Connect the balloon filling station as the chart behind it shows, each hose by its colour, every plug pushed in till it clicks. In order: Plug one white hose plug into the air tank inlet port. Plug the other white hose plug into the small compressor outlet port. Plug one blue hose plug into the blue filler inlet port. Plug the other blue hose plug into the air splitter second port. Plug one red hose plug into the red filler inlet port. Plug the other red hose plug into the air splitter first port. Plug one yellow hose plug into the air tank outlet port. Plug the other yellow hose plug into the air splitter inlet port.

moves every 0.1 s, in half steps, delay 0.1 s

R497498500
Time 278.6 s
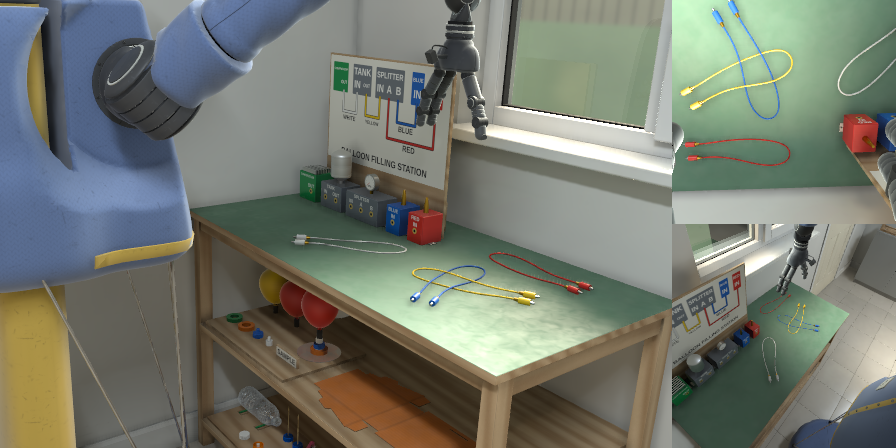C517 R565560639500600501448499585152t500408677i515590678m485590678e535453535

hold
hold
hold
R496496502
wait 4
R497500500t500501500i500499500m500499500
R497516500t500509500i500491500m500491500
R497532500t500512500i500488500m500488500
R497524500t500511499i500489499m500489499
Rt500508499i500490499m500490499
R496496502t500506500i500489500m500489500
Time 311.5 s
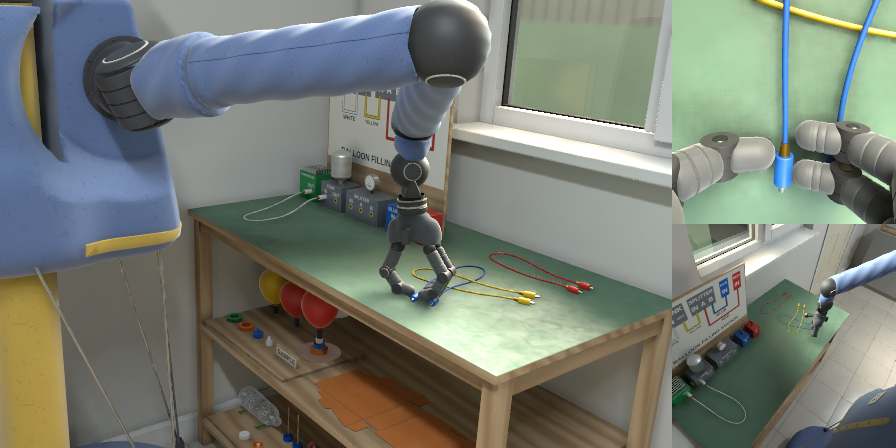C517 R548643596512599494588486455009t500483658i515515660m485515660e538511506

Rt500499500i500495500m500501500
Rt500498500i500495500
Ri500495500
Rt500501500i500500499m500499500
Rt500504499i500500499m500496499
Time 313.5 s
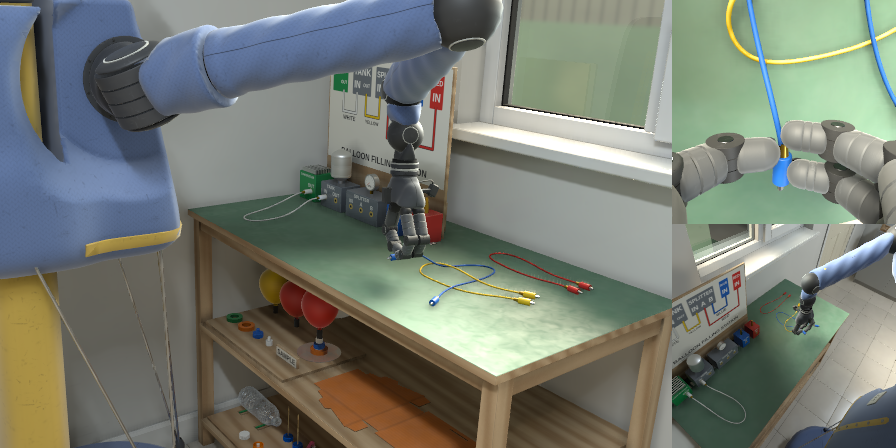C517 R540631626500599489518489402002t500486659i515507659m485513660e548501539

R481498565504580501500t500510494i500494497
R481498563504578501500m500490496
R482498564504580501500t500511493m500490495e511520528
R482498564504580501500e509518526
R481498565504578498500t500512493i500493496m500489495e510520522
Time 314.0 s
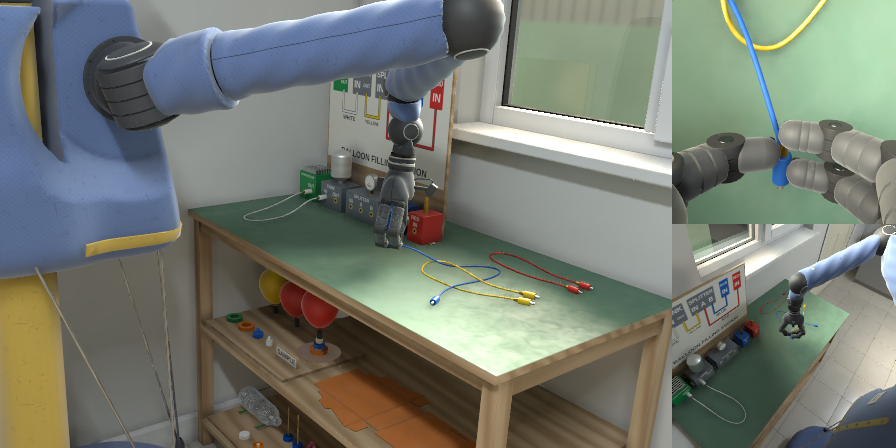C517 R535631644492600496445492417001t500486659i515506659m485513661e551505549

R480498564504578498500e510524522
R481498563504580498500t500513492m500488494e509522523
R481498563505580497500t500514492i500492496m500487494e508520528
R480498564504580495500e509522536
R480498564503580497500t500515491i500491495m500486493e508520543
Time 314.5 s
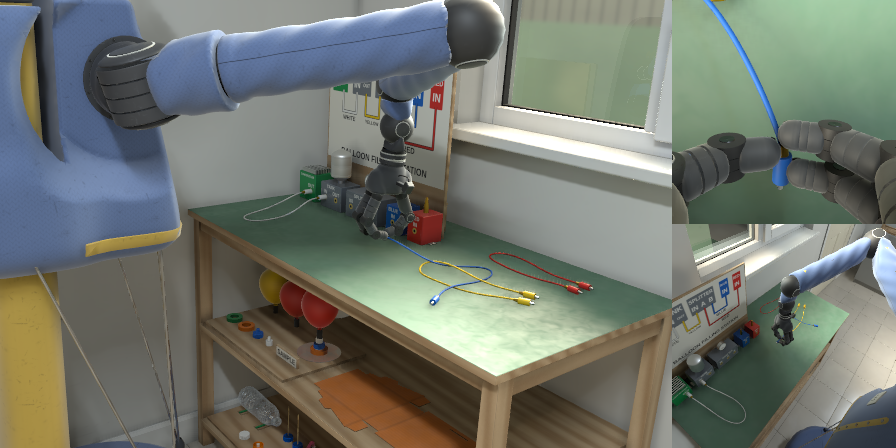C517 R531631662495600504403496477000t500486660i515505659m485513661e553510559

R480500564503580497500e507516548
R480498564504578495500t500516489i500490494m500485492e506514552
R478498566504580495500e504516564
R480498564501578496500e503512568
R482500564501576496500t500517489m500484492e494488581
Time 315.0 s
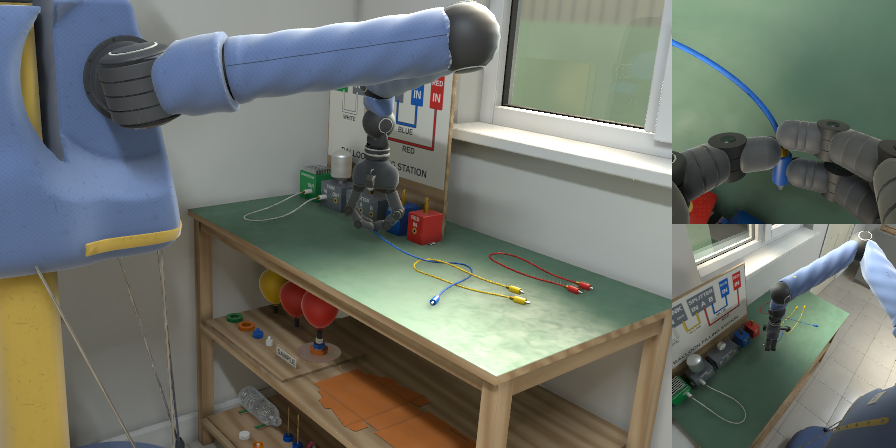C517 R526631680502600507413498550000t500487660i515504659m485513661e554513577

R488502561501568496500e488472582
R500504555500554497500e490486570
R512510547500538497500
R524516536501520498500
R529516527
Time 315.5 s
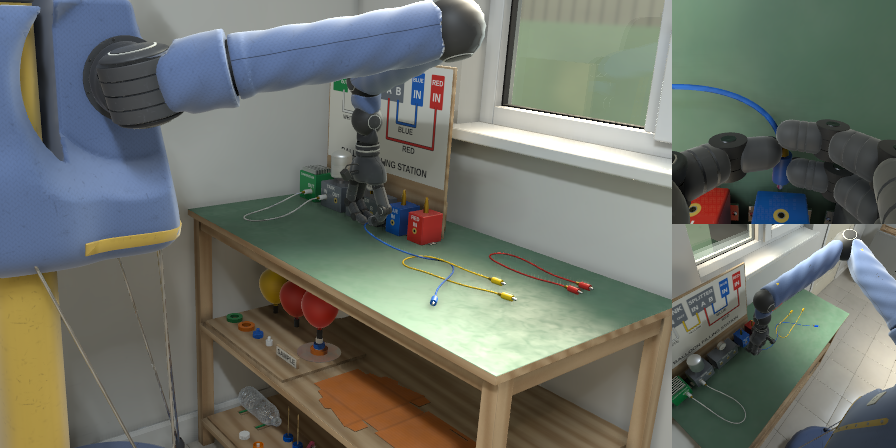C517 R528634693507600505443500582000t500487660i515504659m485513661e552510594

R524510521t500514490i500492495m500486493
R512506513t500511493i500495497m500489495
R505502507t500509494i500496498m500490496
hold
Rm500490495
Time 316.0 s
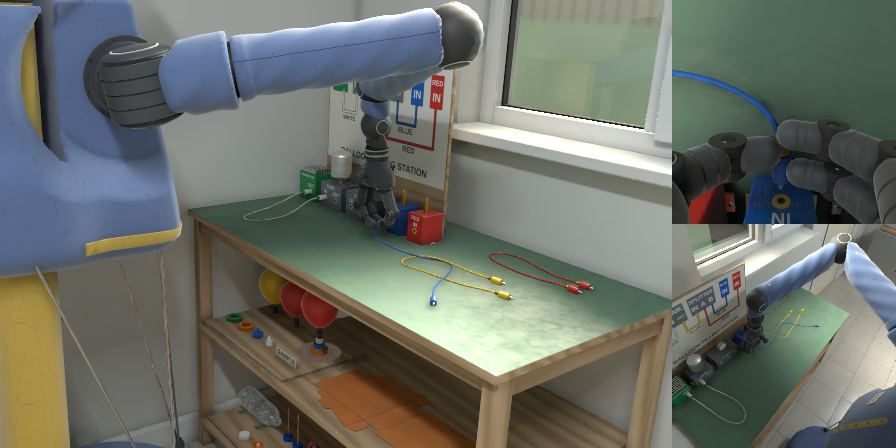C517 R532636697507600505443500582000t500486661i515505660m485513662e552512596

hold
hold
hold
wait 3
R500496500500496500500
R502494501499492502500
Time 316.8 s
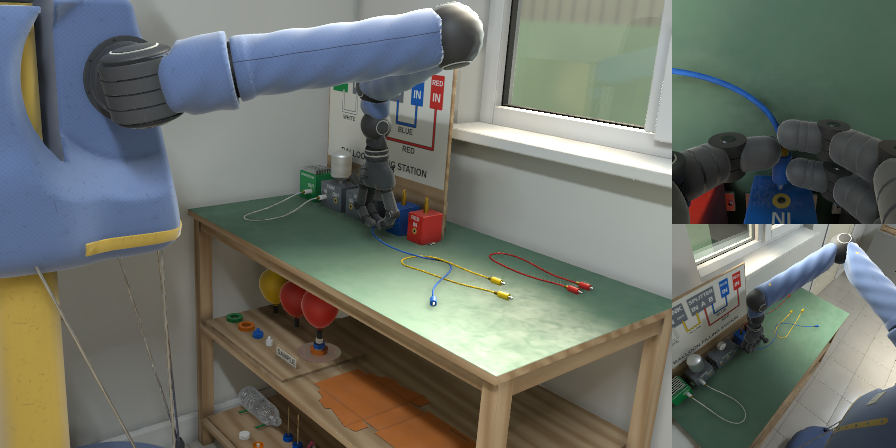C517 R533636696507600505442500581000t500486661i515505660m485513662e552512596

R502494501499490502500
R503494503498490499500
R505494504498494499500
R508496506500498500500
R509498508
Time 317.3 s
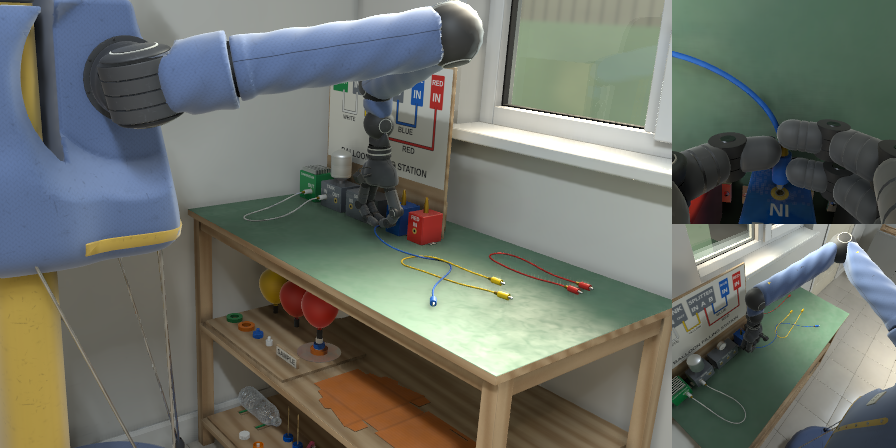C517 R535635697506600505437500577000t500486661i515505660m485513662e552512596

R511498509e499498504
R509496511
R511496512t500511492i500494496m500489494
R512496510t500513492i500493496m500487494
R514496512t500515490i500492495m500486492
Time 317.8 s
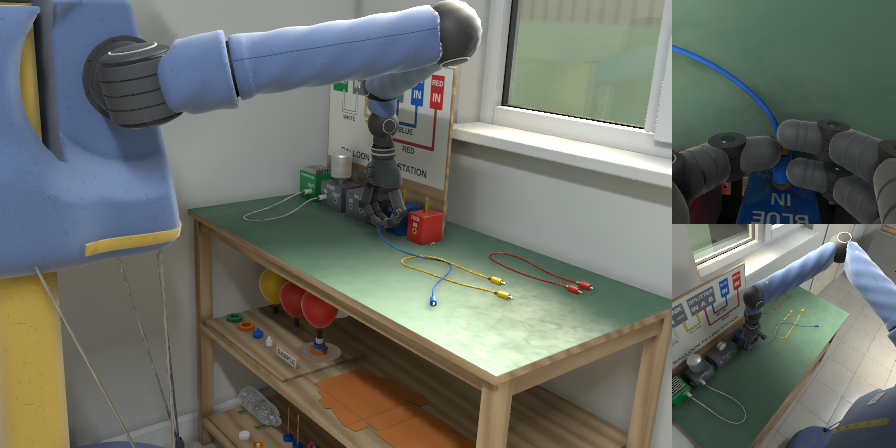C517 R536636699506600505436500577000t500486661i515504659m485513662e552511597

Rt500516489i500491494m500485491
Rt500517488i500490494m500483490
Rt500518487
hold
Rt500517488
R500496503t500511491i500496496m500489493
R496496499t500500495i500508499m500500496
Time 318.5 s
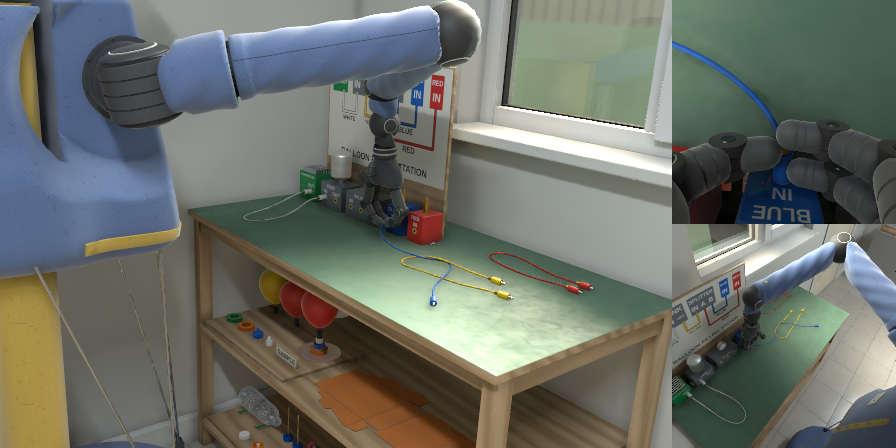C517 R537636699506600505437500577000t500486660i515504659m485513662e552511597

Rt500491499i500516501m500507498
Rt500490501i500517502m500509499
Rt500491501
Rt500497499i500505500m500504500
Rt500500499m500501500
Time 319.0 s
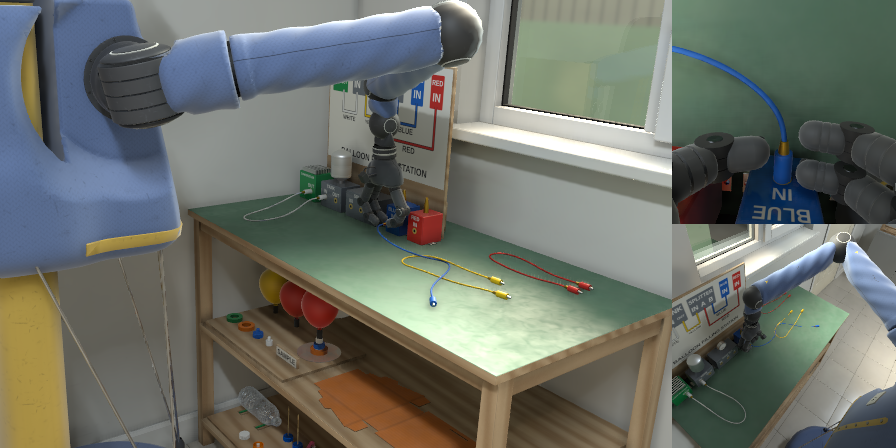C517 R537635699506600505437500577023t500477659i515522660m485522660e552511597

R497496500i500499500
R497492500
R494486498
R487478494499500502500
R478470486496498505500
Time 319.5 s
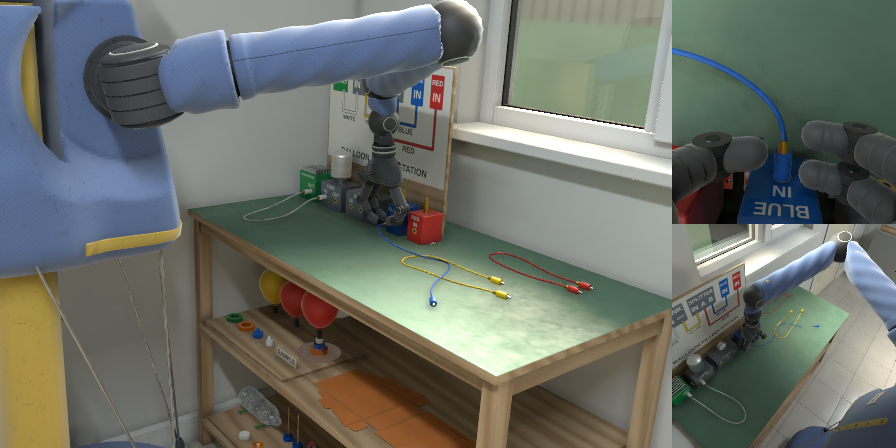C517 R536633698506600505437500577022t500477659i515521660m485522660e552510596

R464466475494488508500
R453468463492474506500e497476485
R453476450493456505500e498474475
R464486440495438503500e501478459
R487494429497426503500e502484442
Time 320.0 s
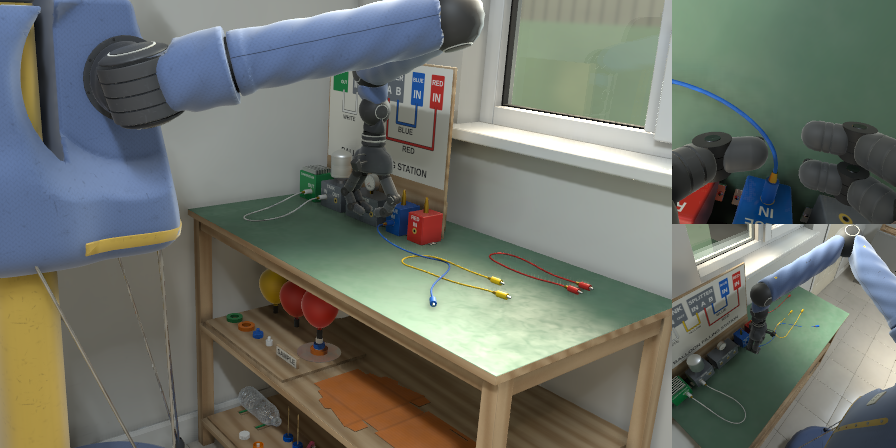C517 R525627685501600501412500547022t500477659i515521660m485522660e551503589

R509496421499422502500e503486426
R522498416499418502500e502488418
R526500417499418502500e499490418
R529498417497418500500
R529496417497418500500
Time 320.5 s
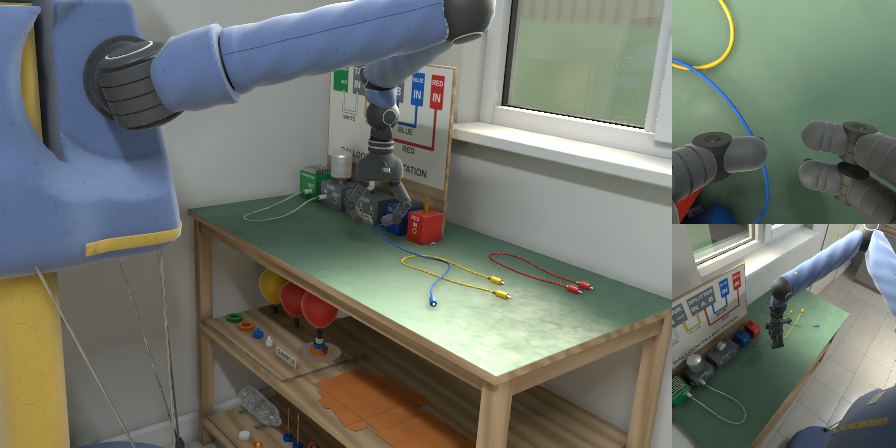C517 R532627662500600500404500471022t500477659i515521660m485522660e551499567

R529496417500420500500e490494413
R529498417500422500500e487494413
R528498418500420500500e486498415
R529498420497420500500e486502417
R529496420497422500500e483504418
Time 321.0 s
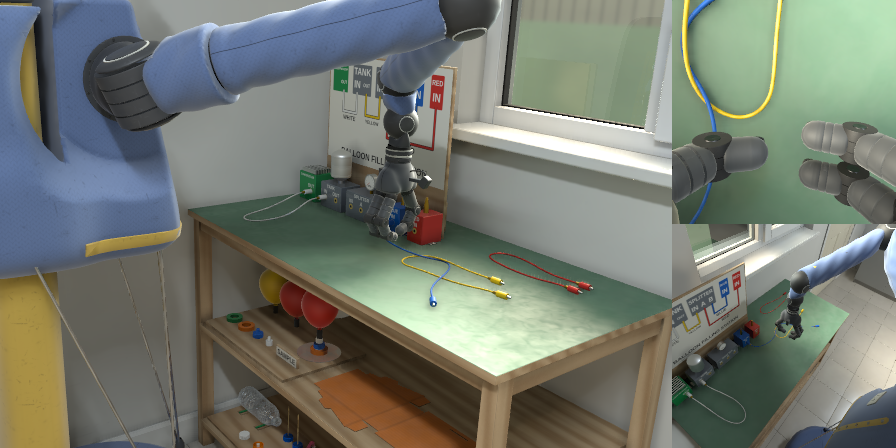C517 R541627639500600500450500413022t500477659i515521660m485522660e548497543

R528498418498422499500e479502417
R526496420500424500500e476504417
R528496421498424499500e475506421
R528498421498424499500e474510423
R526498423497424500500e474512425
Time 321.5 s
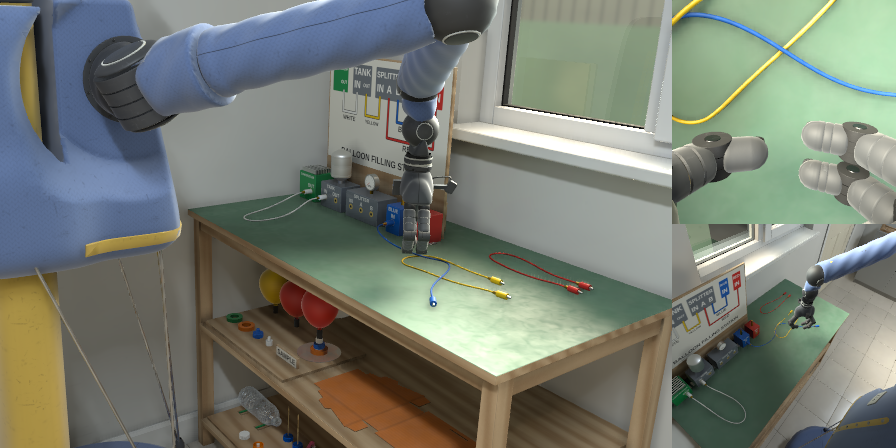C517 R548627619500600501514501401022t500477659i515521660m485522660e541498521

R528498424497426500500e473514430
R527502426500426500500e469514429
R523508427500424500500e470526430
R519516435498428499500e478550434
R515524442498436499500e481552445
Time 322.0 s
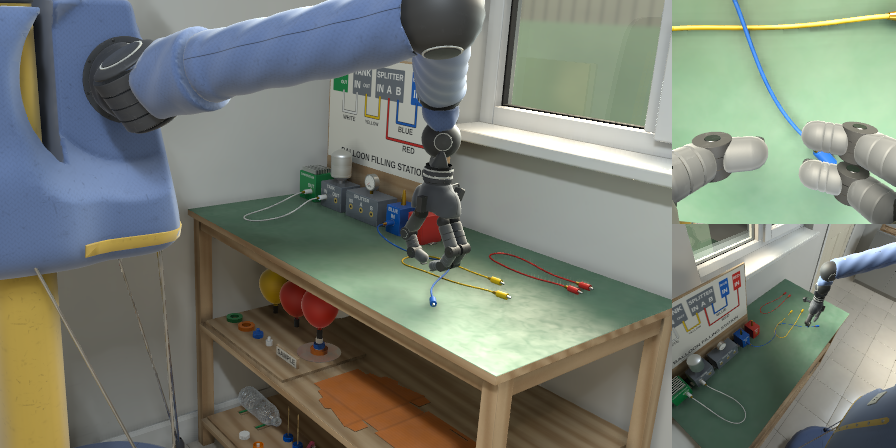C517 R556630598500600501579501438022t500477659i515521660m485522660e533505501

R509522458498452499500
R505516475498470499500
R501506490498486499500
hold
hold
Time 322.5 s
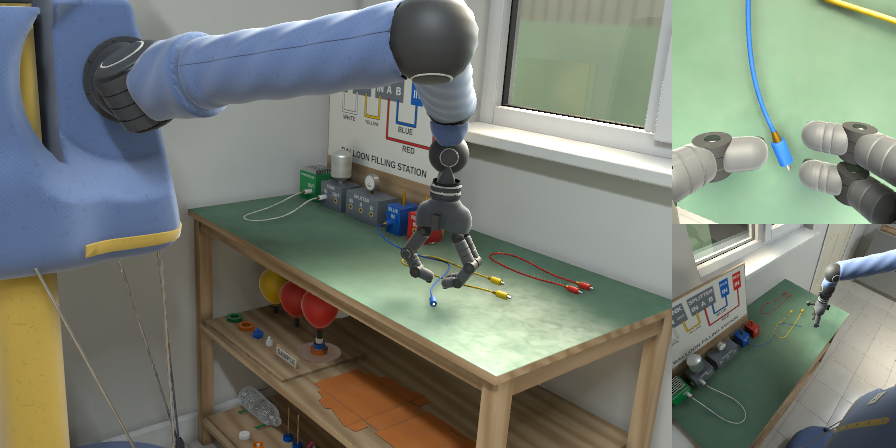C517 R557634593500600500589500455022t500477659i515521660m485522660e531509496

hold
R496508499500488500500
R494518498500476500500
R493528496500474500500
R493534496500476500500t500504500i500496500m500496500
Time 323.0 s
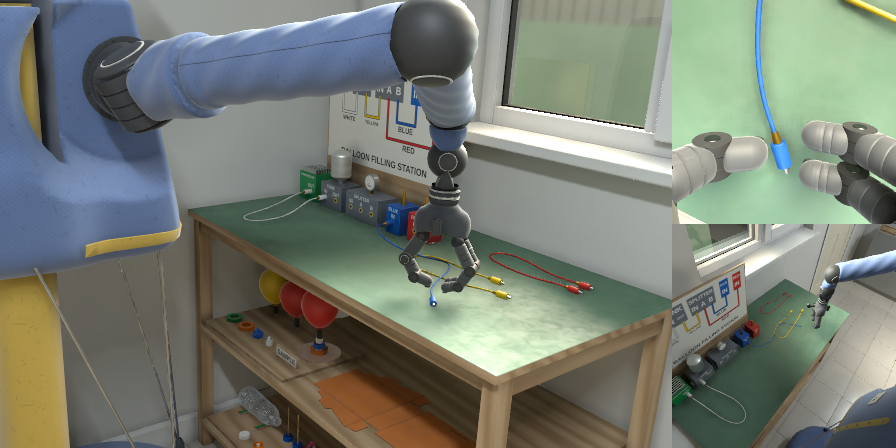C517 R556638592500600500595500467022t500477659i515521660m485522660e532511496

R493530499500486500500t500505500i500495500m500495500
R496520499i500495500m500495500e503502503
R497508500t500503500i500495500m500495500
Rt500503500i500495500m500495500
Rt500503500i500495500m500495500
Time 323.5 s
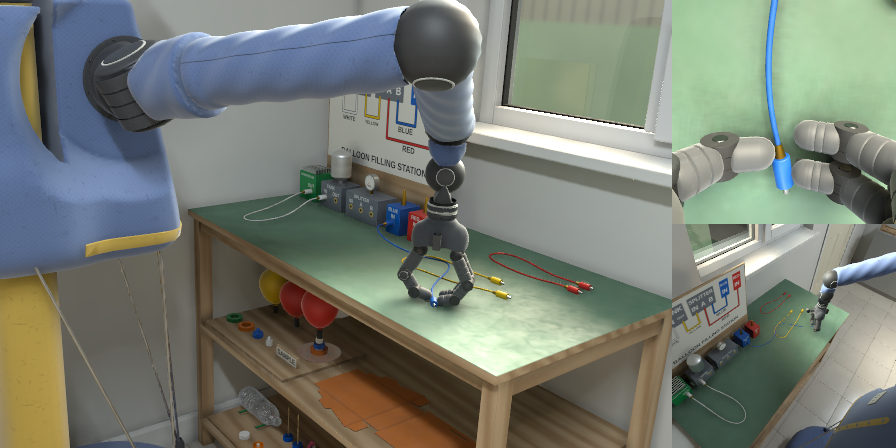C517 R556643592500600500596500473009t500483659i515514660m485515660e533511498

Rt500501500i500495500m500498500
R497498500t500498500i500495500m500501500
Rt500500499i500500499m500499499
Rt500503498i500499498m500497498
Rt500506497i500498498m500495498
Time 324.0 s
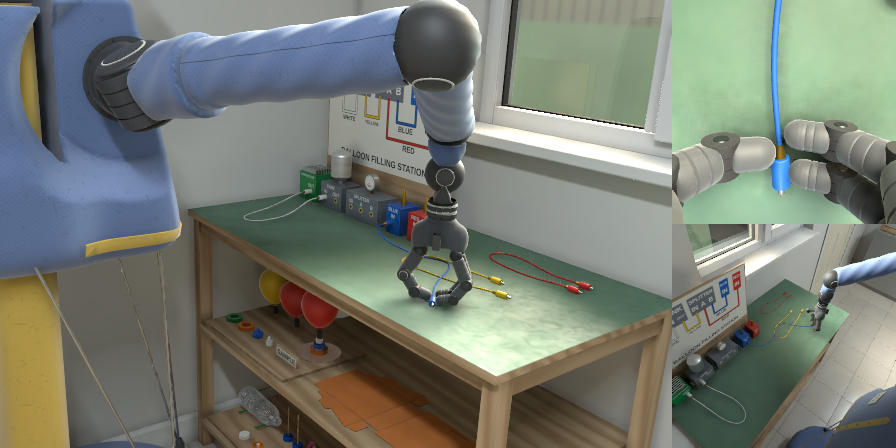C517 R556643592500600500596500473005t500484658i515510659m485514660e533512497

Rt500506497i500497498m500494498
Rt500505498i500497499
hold
Rt500503499i500499500m500497499
hold
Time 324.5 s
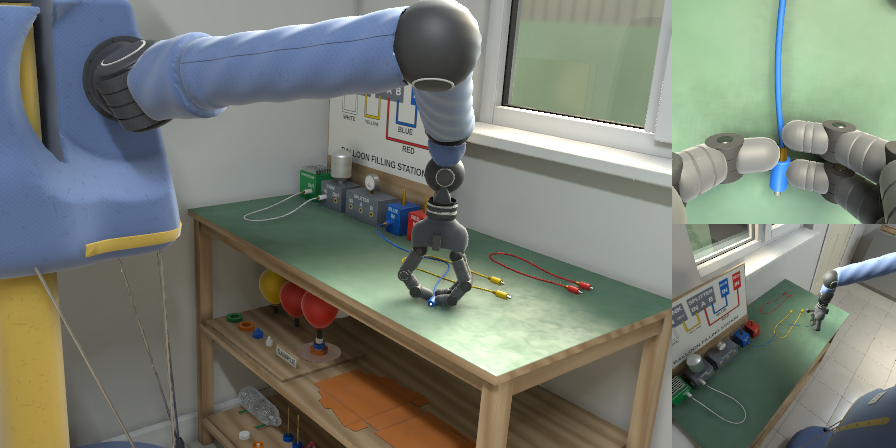C517 R556643592500600500596500473003t500485658i515508659m485513660e533512497

R497492500t500505497i500498499m500495498
R497488503t500507496i500496498m500493497
R495476509e498504496
R492464519e501512498
R486458532500504500500e508502515
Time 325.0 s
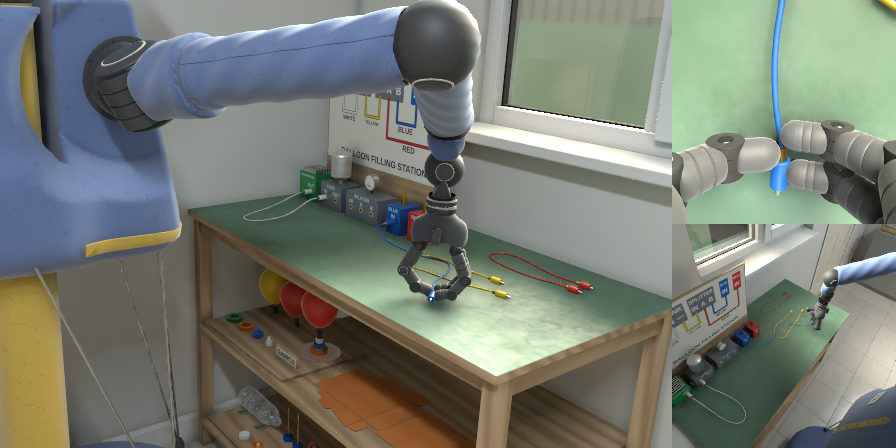C517 R555637595500600500596500473001t500486658i515507658m485512660e533512497

R480456546500512500500t500508496i500496498m500492497
R475460557497528500500t500507497i500497499m500493498
R473472566497546500500t500508496m500492497
R472486573499562502500t500509495i500495498m500491496
R469494573500570500500t500512493i500493496m500489495e531492566
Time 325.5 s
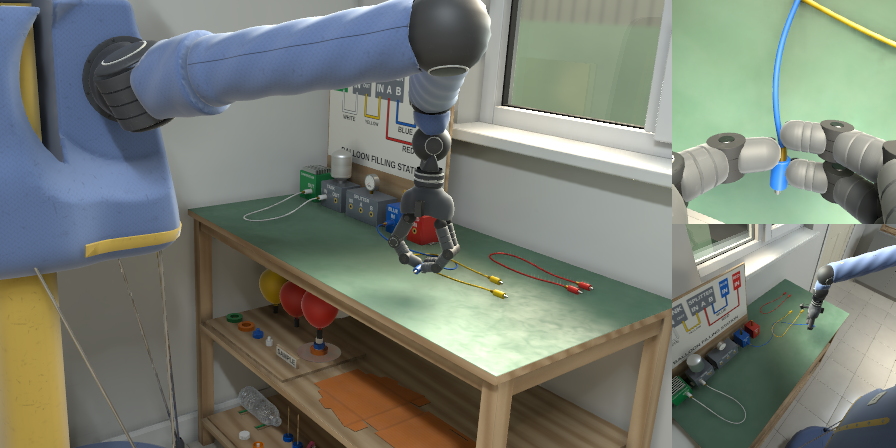C517 R549630610499600499582500442001t500486659i515506659m485512660e539507511

R469498573500574500500t500513492i500492495m500488494e529494567
R468498578502578501500t500515491i500491495m500486493e527494570
R469498576502578501500t500515490i500491495m500485493
R468496575500578503500
R468498575500578503500t500516490i500491495
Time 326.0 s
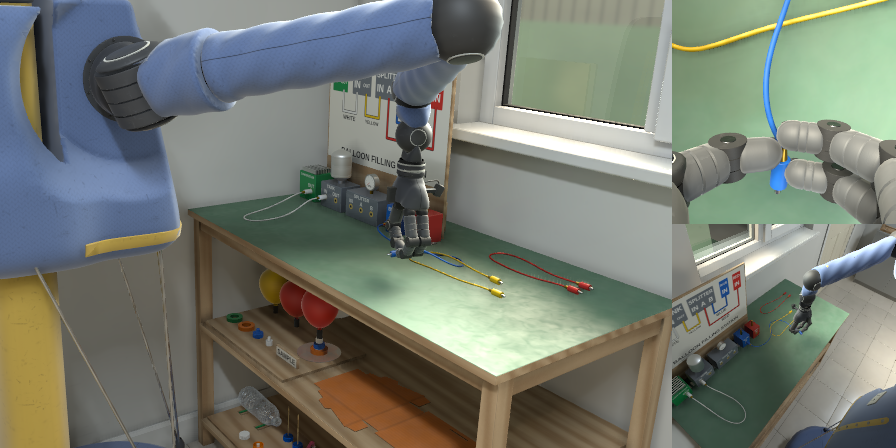C517 R540631632497600499515500401000t500487659i515504658m485512660e547505532

R469498573500576500500e518496565
R468498575502576501500e513488571
R468496578502580501500e514498564
R466498576502580501500e514512564
R467498579503582500500e513516561
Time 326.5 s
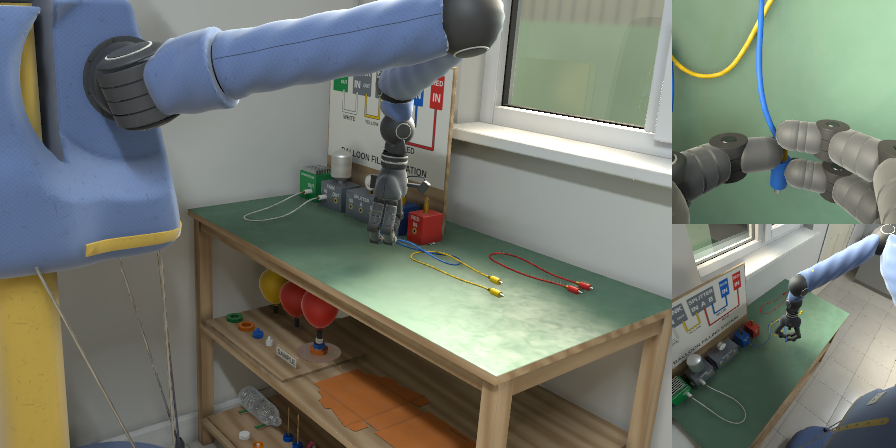C517 R532631653496600502443500418000t500487659i515504659m485512660e551504552

R465498581503584500500e512516563
R467498579503582500500e510518566
R465498581503582500500e508520570
R465498581504582501500e504516572
R467498579504582501500
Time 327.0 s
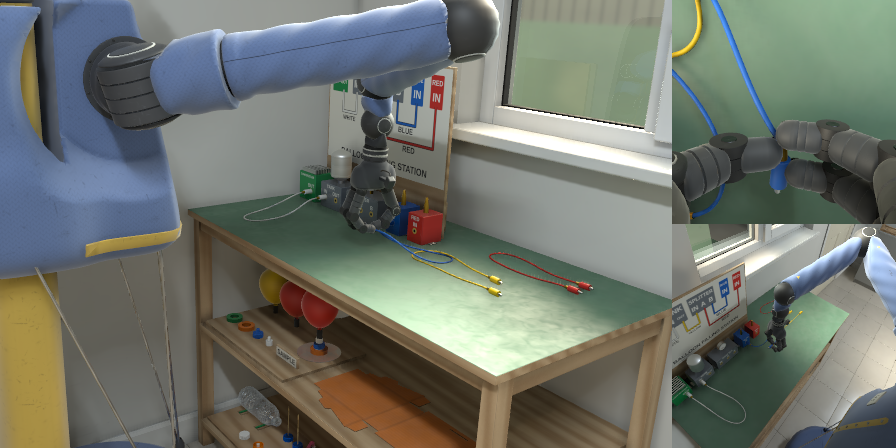C517 R524631673499600505403500474000t500487659i515504659m485512660e553507573

R465498578503582500500
R465498578503582500500
R465498581501582498500e494516587
R467500579501580498500e486498593
R469498579503578497500e481492594
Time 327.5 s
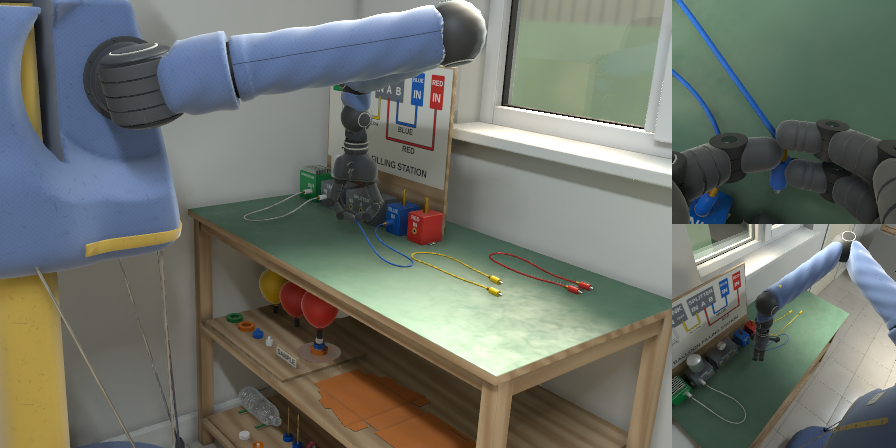C517 R515631697504600506417500556000t500487659i515504659m485512660e552510598

R476500574503570497500e474476589
R492508564501554498500e476476571
R510510553501536498500e487498546
R524516539501518498500e496518526
R528516526e501518511
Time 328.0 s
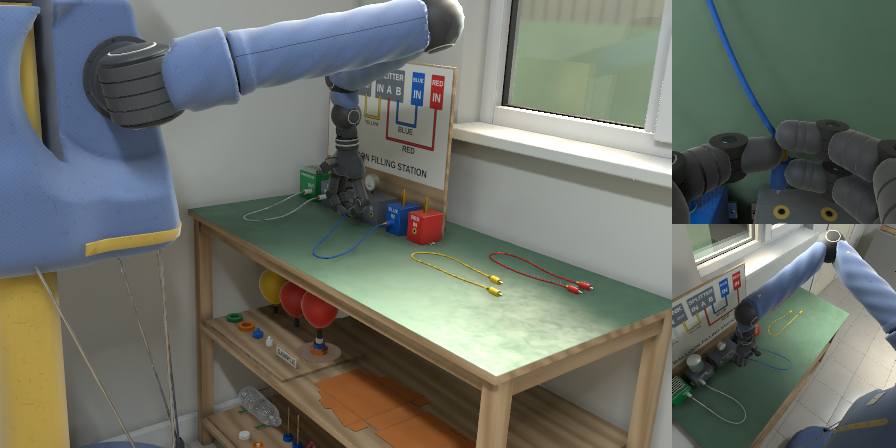C517 R516634712507600504443501582000t500487659i515504659m485512660e546508616

R521512518e501514508
R512504510501500498500
R503500505t500512492i500494496m500488494
Rt500509494i500497498m500490496
Rt500508495m500491497
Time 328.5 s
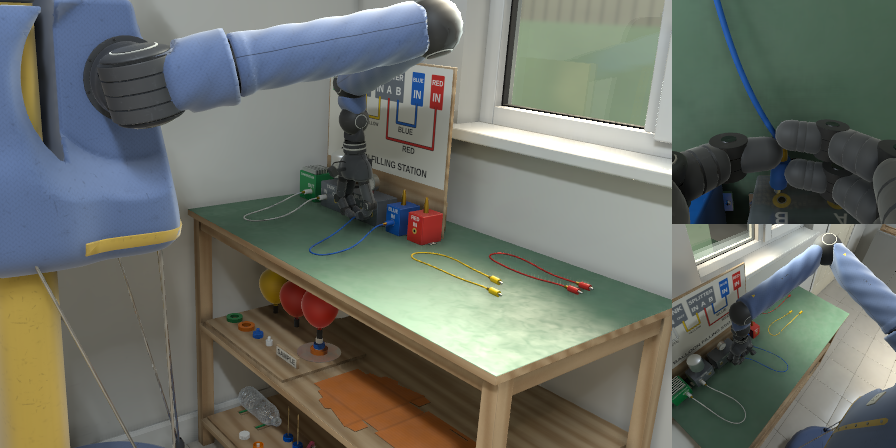C517 R519636714507600505444500583000t500487660i515504659m485512661e546509617

hold
hold
hold
R500498500501492498500
R502498501501486498500
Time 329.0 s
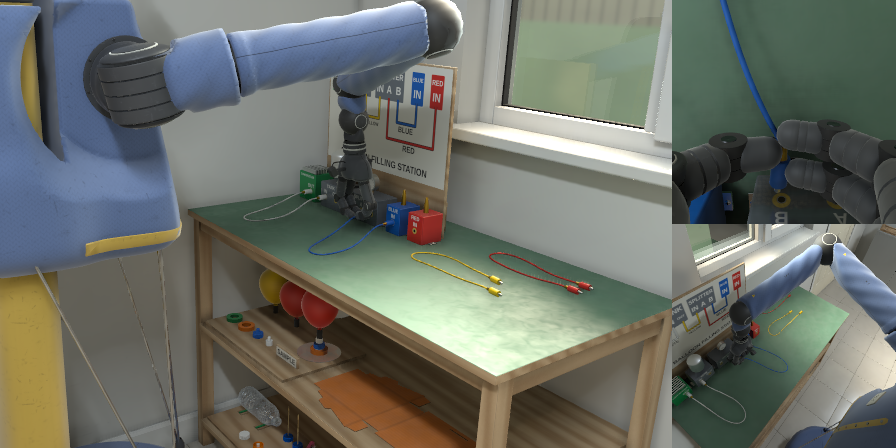C517 R519636714508600505442500581000t500487660i515504659m485512661e546509617

R502498501501484498500
R502498501501484498500
R503498503501490498500
R506498505
R509498508
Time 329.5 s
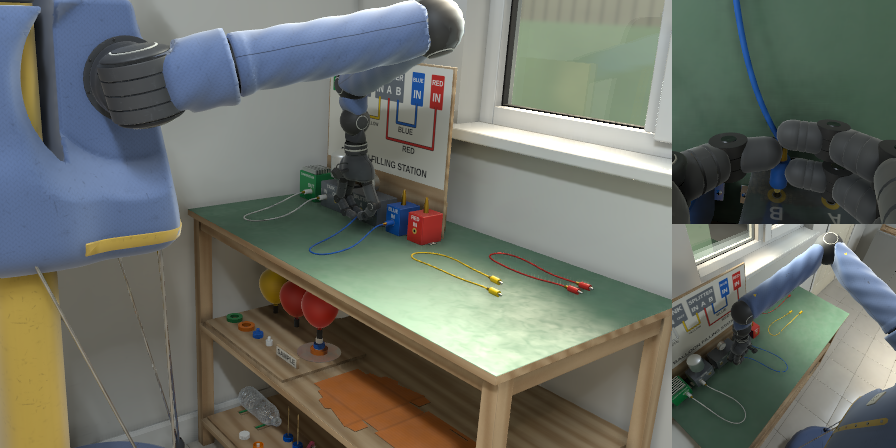C517 R521636715508599507433500575000t500487660i515504659m485512661e546509616

R509498511
R509496511t500509494m500490495
R512496510t500511493i500495497m500489495
R514498512t500512492i500493496m500487494
R515498513t500514491i500492495m500486493
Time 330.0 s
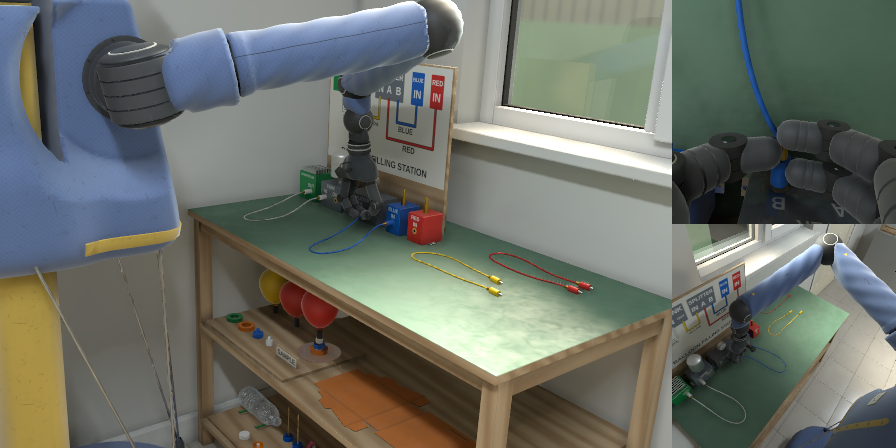C517 R523636716508599507433500575000t500487660i515504659m485512661e546509616

Rt500515490i500491495m500485493
R509496508t500516489i500490494m500484492
hold
hold
R505496504t500514490i500493495m500486493
R500496500t500505495i500503498m500495496e500496497
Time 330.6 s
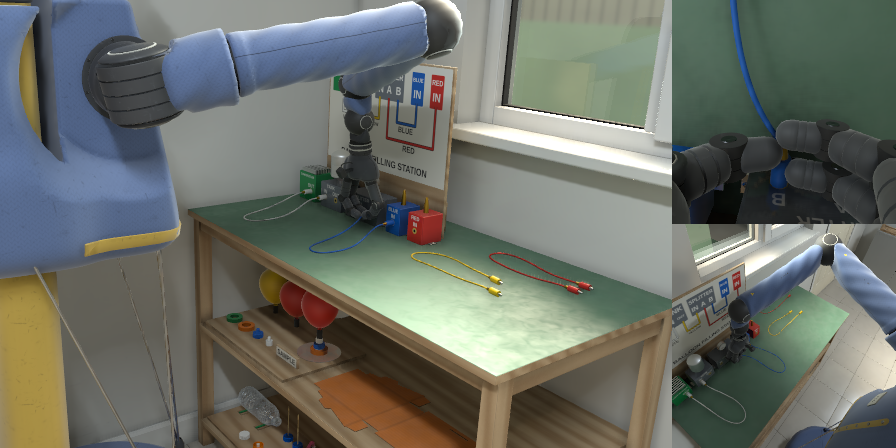C517 R523636717508599507433500575000t500487660i515504659m485512661e546510617

R498496499t500494499i500514501m500506499
Rt500489500i500517501m500509499
Rt500489501i500516502m500510500
R497498500t500493500i500508501m500506500
Rt500498499i500502500
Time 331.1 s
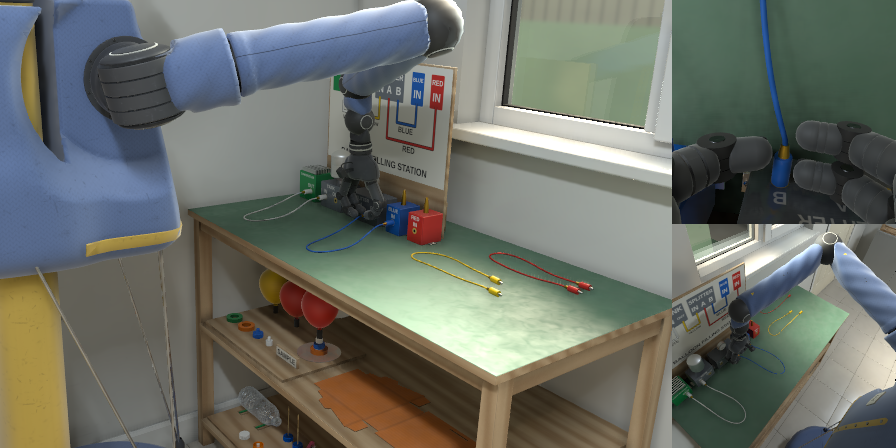C517 R524636717508599507433500575022t500477659i515521660m485521660e546509617

Rt500501499
R497494500t500501500
R496490499
R491482495499500502500
R482472490496500505500
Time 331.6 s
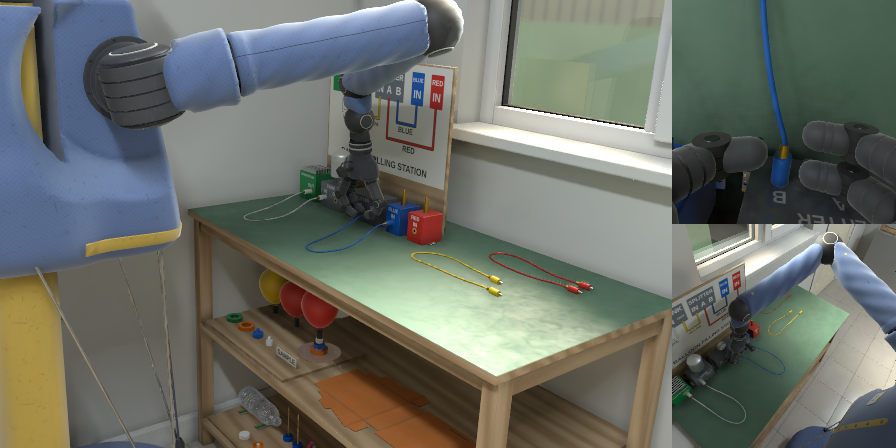C517 R523634716508599507433500575023t500477659i515522660m485522660e546508616

R471466478494502508500
R457466464491508508500
R459474447492516509500m500499500e506488471
R479482429494524508500
R510490411496530505500
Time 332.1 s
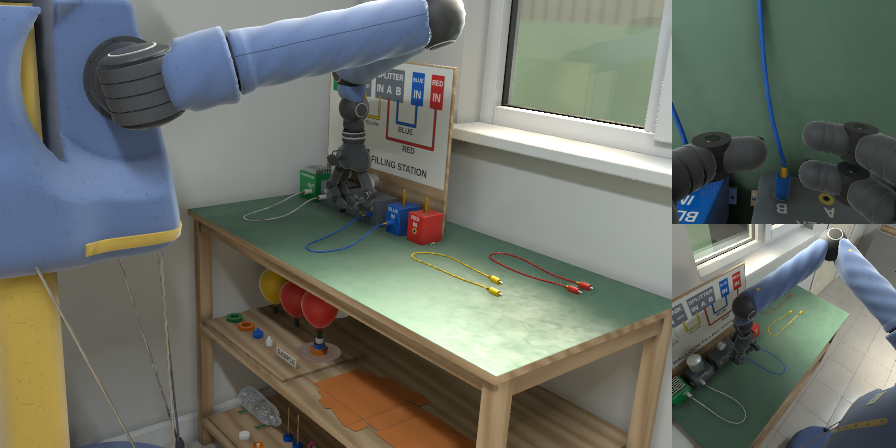C517 R515628706502600502440500580023t500477659i515522660m485522660e547504608

R542496402497534503500
R564498397499536502500e522510388
R571498398499536502500e511486388
R573498399497536500500e503468392
R574496398498536499500e500482392
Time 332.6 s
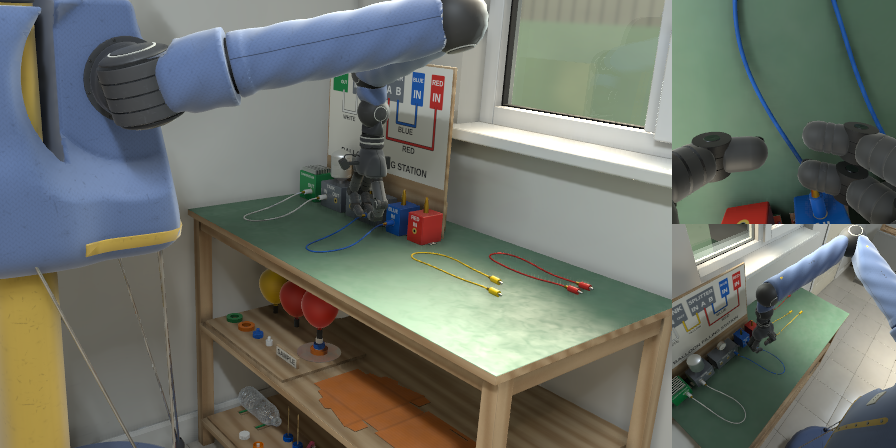C517 R529627679500600501469499595022t500477659i515522660m485521660e552501579

R574496398498536499500e501502385
R574498398498536499500e498514388
R575498396497536500500e494516390
R575496403498534499500e489514399
R581496411498536499500e487514410
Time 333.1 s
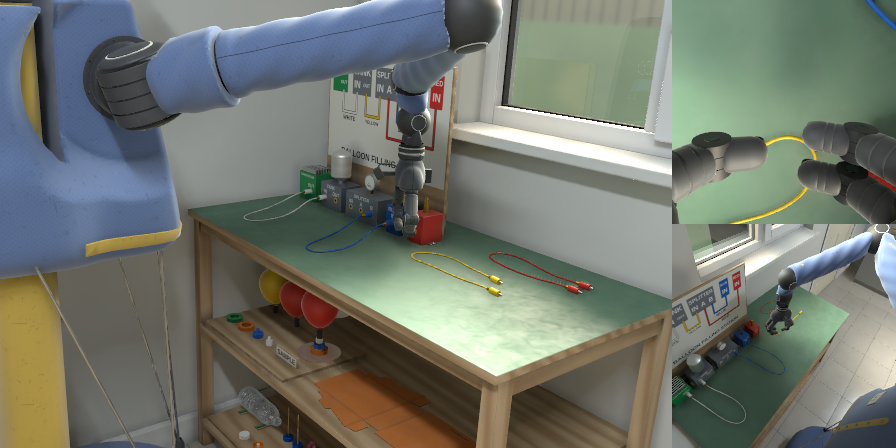C517 R550627651499600500503500600022t500477659i515522660m485521660e550503548

R592496423498536499500e489516430
R602498439498536499500e493516452
R610498454498536499500e498514477
R619498462498536499500e501512493
R618498466498534499500
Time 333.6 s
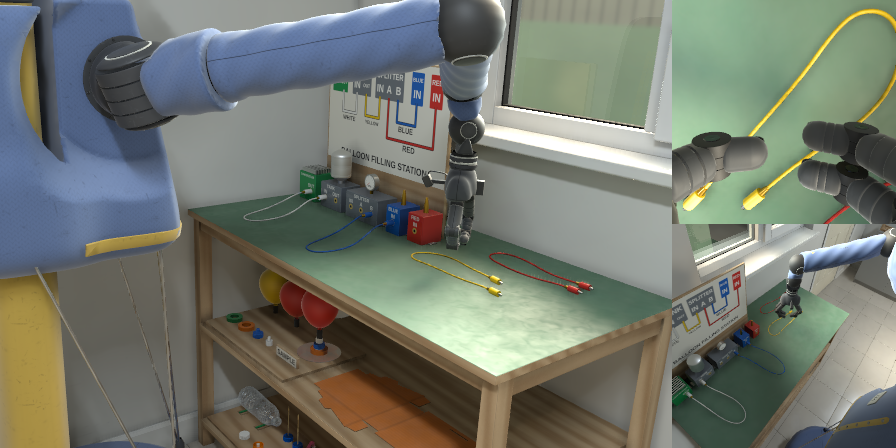C517 R582627632499600500540500592022t500477659i515522660m485521660e549506536

R621496466500536497500
R622496468500536497500
R617498468500534497500e511516528
R611504468502534494500e509514523
R597510467506532490500e506522505
